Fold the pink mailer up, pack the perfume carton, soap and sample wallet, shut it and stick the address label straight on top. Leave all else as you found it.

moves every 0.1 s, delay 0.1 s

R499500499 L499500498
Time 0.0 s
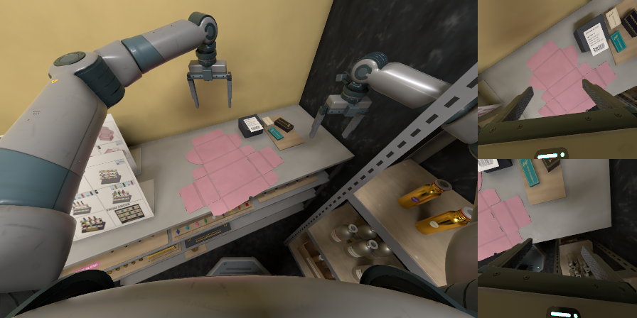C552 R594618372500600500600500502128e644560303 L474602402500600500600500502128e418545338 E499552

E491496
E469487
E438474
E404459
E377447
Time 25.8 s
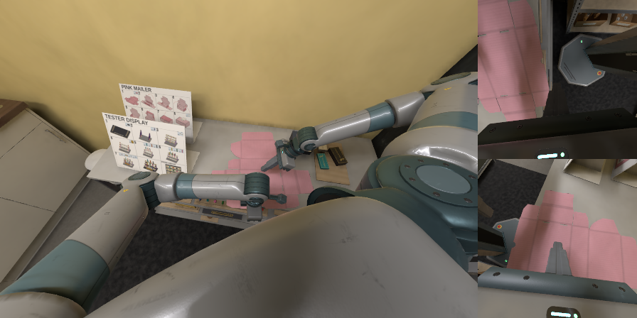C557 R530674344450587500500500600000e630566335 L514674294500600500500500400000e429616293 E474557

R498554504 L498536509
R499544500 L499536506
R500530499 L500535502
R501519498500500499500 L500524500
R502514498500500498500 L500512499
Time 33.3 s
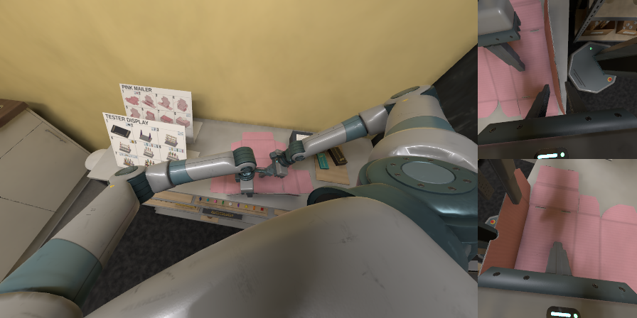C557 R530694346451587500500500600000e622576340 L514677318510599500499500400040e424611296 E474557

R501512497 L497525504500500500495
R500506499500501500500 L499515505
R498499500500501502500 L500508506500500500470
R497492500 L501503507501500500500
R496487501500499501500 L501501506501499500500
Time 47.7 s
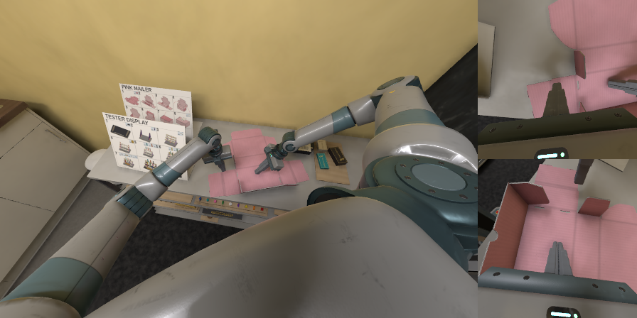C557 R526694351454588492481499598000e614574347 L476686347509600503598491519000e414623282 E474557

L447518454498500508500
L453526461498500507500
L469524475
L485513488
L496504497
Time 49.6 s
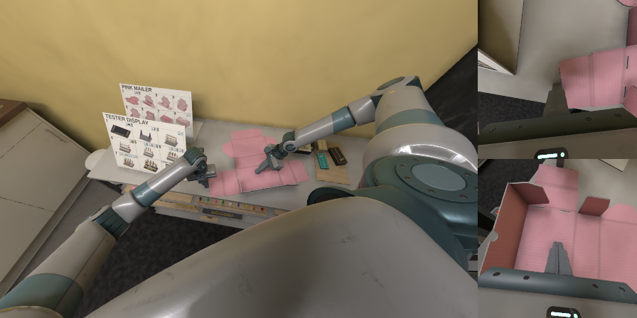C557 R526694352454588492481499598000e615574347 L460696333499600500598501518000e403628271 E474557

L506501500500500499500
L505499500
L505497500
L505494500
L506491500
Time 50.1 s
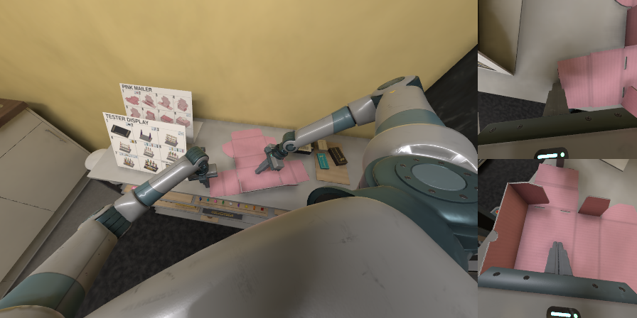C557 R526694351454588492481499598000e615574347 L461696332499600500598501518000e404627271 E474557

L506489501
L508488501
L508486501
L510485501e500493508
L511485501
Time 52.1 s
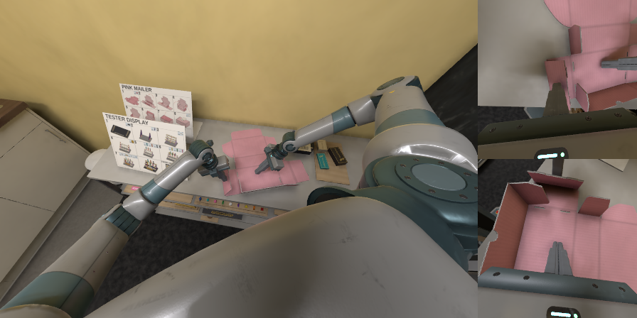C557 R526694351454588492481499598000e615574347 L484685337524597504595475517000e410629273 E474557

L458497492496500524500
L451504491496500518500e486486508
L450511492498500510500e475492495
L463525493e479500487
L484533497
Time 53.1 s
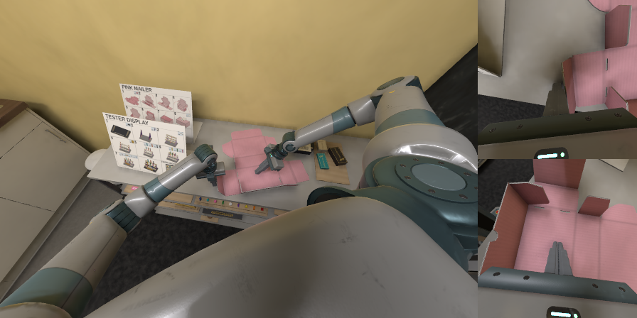C557 R525694351454588492481499598000e614574347 L471694334499600500598501517000e411628275 E474557

hold
hold
hold
hold
L508504501
L516508502500499500500
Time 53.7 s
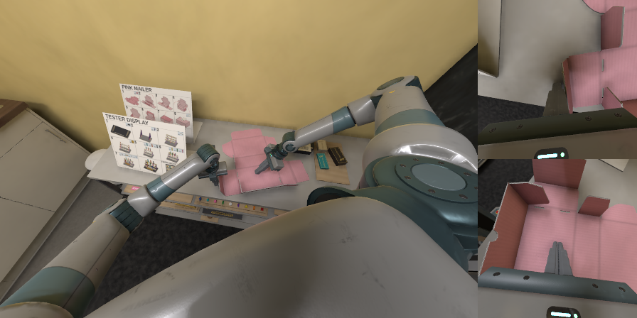C557 R525694351454588492481499598000e614574347 L472694335500600500598500517000e412628276 E474557

L519508502
L516505501
L510501501
L504500500
L504497500
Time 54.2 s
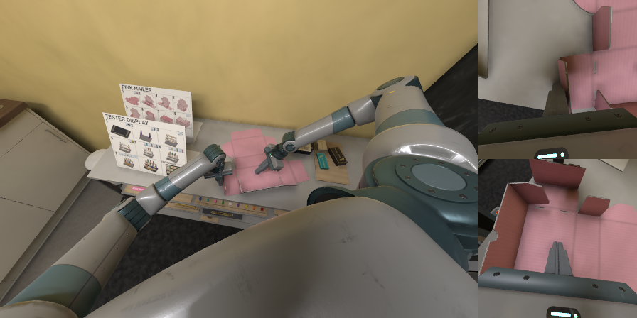C557 R526694351454588492481499598000e614574347 L478696335499600500598501518000e417629277 E474557

L504494500
L504491500
L505488500
L506486500
L508484500
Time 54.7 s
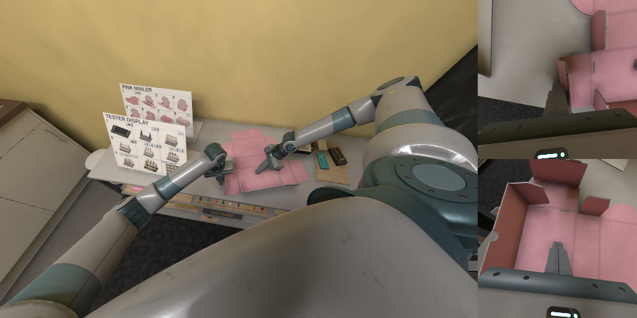C557 R526694351454588492481499598000e615574347 L478693336499600500598501518000e417628278 E474557

L509483501
L511483501
L513484501e503493509
L514485502
L516488502
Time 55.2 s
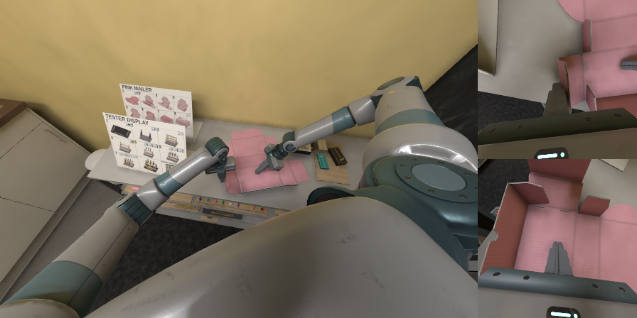C557 R526694351454588492481499598000e615574347 L481685336499600500598501518000e419625282 E474557

L518491502
L521494503
L525497503501500497500
L529500504501500494500
L528501504502500491500
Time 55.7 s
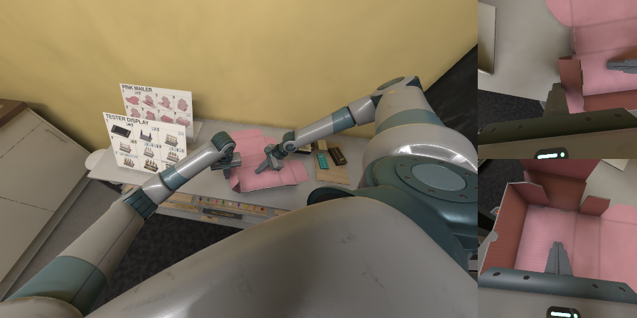C557 R526694352454588492481499598000e615574348 L488680338499600500598501518000e423624285 E474557

L521502504502500491500
L510503502501500495500
L492499499499500502500
L477493495498500508500
L464483493499500508500e477487505
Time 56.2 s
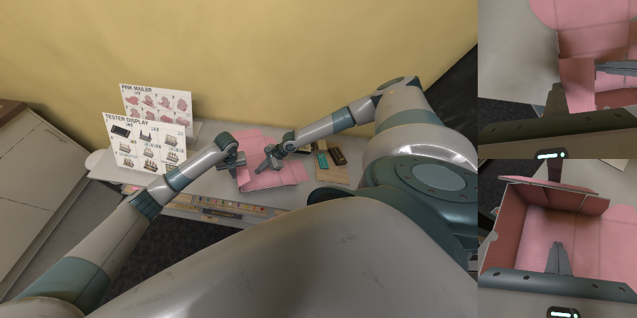C557 R525694351454588492481499598000e614574347 L494680338506600501598494518000e425625284 E474557

L459473492e460476509
L463462494e453461517
L474457495e458451524
L487467497e474461520
hold
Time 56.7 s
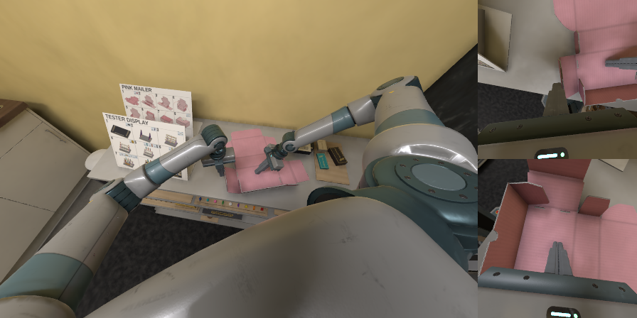C557 R526694351454588492481499598000e615574347 L480666336500600501598500518000e408610291 E474557

hold
hold
hold
R500504498500500499500 L521494507500500496500
R499495499500502499500 L543488513501500492500
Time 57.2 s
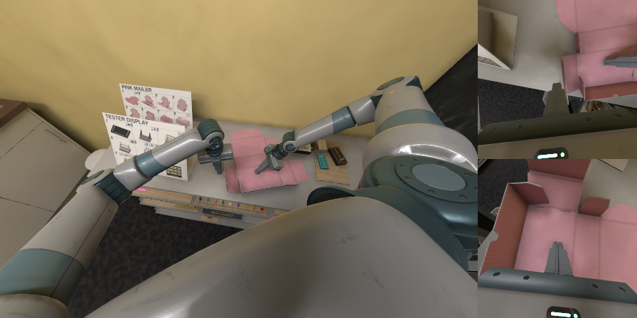C557 R526694351454588492481499598000e614574347 L479663335500600500598500518000e408609292 E474557

R503483500498511497500 L562490518502500489500
R510472503496522494500 L568496518502500488500
R521475508495530492500 L569503518503500488500
R529485513494532491500 L567507518503500488500e543504507
R534496518494533491500 L563518518503500487500e540508502
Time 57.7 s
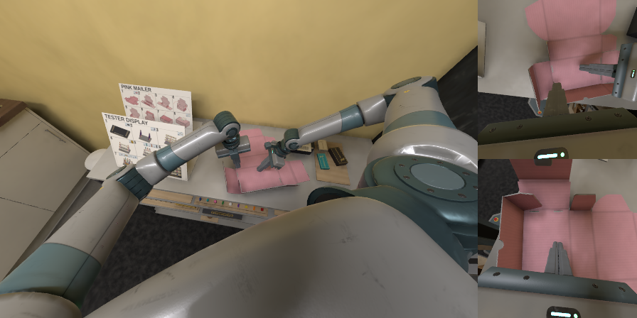C557 R530686353459591499508505600000e623571341 L507660343516599502597483518000e427610296 E474557

R535500521493533491500 L557531518503500487500
R536502521493533491500 L545546513503500487500
R537501520493532491500 L533557508503500488500
R538501519494532490500 L519565503503499491500
R537500519494532490500e504493498 L509566501
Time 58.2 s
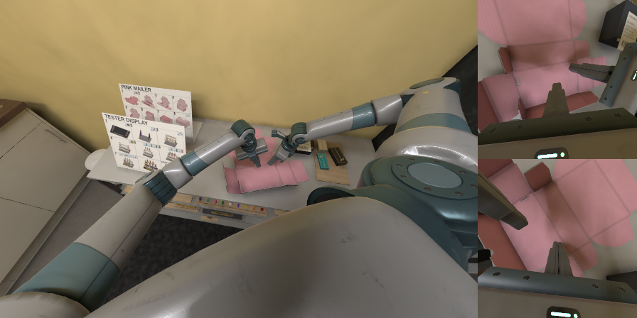C557 R546686362474596506556510582000e627569336 L528677350534594505592465517000e440619291 E474557

R537500519494533490500e501495500 L502552500
R538500520494533490500e500495501 L499534499
R538501519493533490500e499496502 L498520498501500501500
R537503518494531491500 L496515497
R532516515495528492500 L495513498500500502500
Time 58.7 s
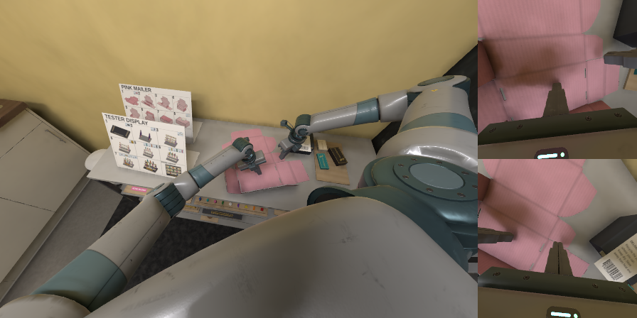C557 R562686370490599505588506548000e628567336 L530695350537593506591463517000e444624287 E474557

R526529512496523493500 L494515497499500502500
R516527507497514495500 L494515497
R507515504
L494514497499500502500
hold
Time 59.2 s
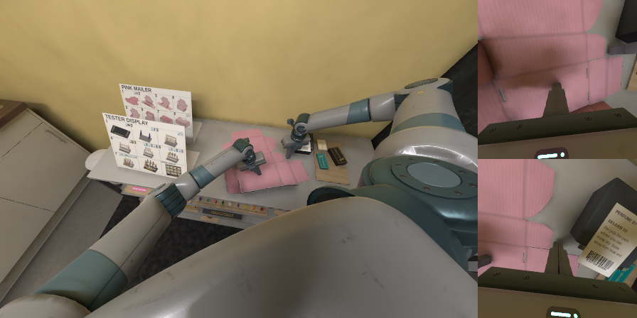C557 R572694376500600500598500519000e624571340 L530696351536593506591463517000e444624287 E474557

hold
hold
hold
R500500501
hold
hold
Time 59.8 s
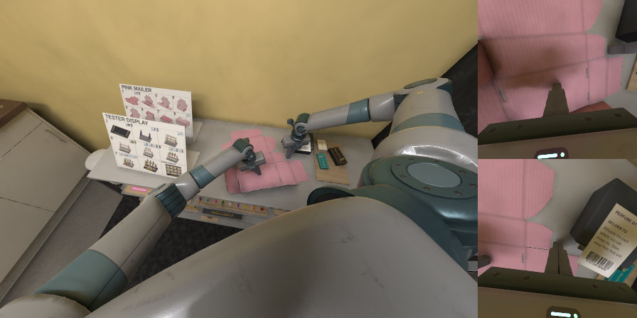C557 R572694377500600500598500519000e624571340 L530695351536593507591463517000e444624288 E474557

R499501500500501500500
hold
hold
R497505498
R495510497500499500500
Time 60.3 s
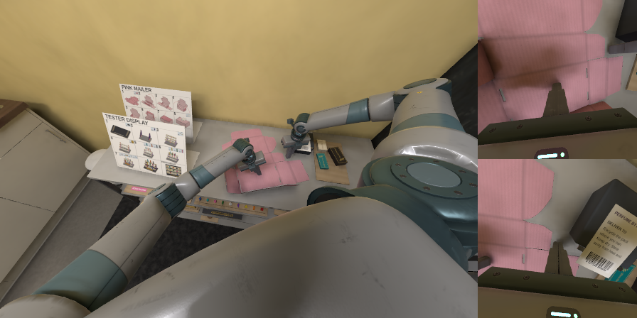C557 R572694377500600500598500518000e624571340 L530695351536593507591463517000e444624288 E474557

R494510497
R494506498
R493502499
R492501498
R493500499
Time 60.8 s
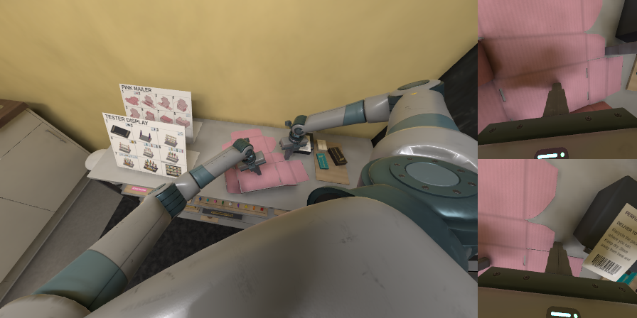C557 R570697376501600500598499519000e622573341 L529696351536593507591463517000e444624288 E474557

R493498499
R494496499
R493494500
R493491500
R492490501
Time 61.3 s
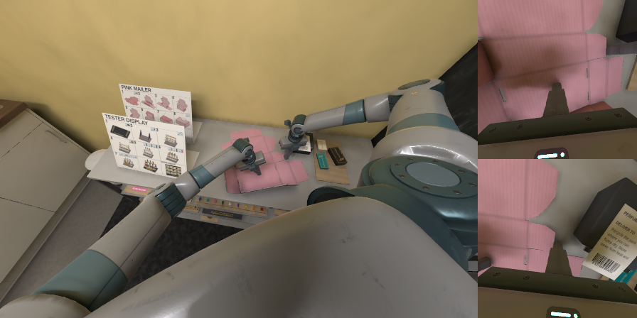C557 R569695376502600500598498519000e622572341 L529695351536593506592464517000e444624288 E474557

R492488501
R492487501
R491486502
R489486502
R488486503e500492502
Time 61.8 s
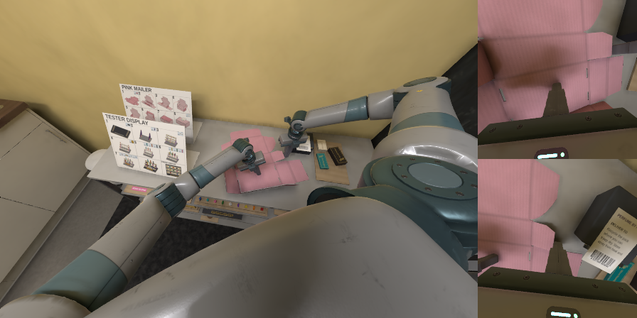C557 R568690376502600500598499519000e623570341 L529695351535593507592464517000e444624288 E474557

R487487502e499492503
R486489501
R484493500
R482495500
R479497499501500502500
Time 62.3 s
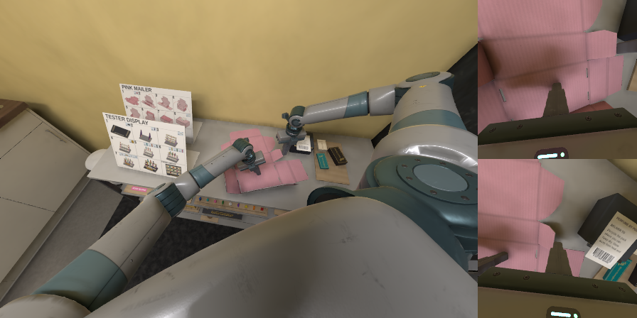C557 R564684376502600500598498519000e622568342 L529695351535593507592464517000e444624288 E474557

R474500498500500506500
R470503498499500511500
R468507499498500515500
R474508500497500515500
R484503500498500511500
